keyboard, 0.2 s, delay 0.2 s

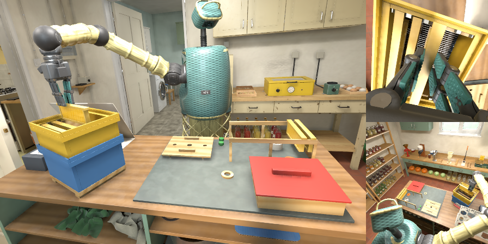R -485 159 789, 1 100 1, 58 -1 82, 19. Base. Camera 497, -2 34 94, 100 7 0

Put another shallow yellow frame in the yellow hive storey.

> f18 x10
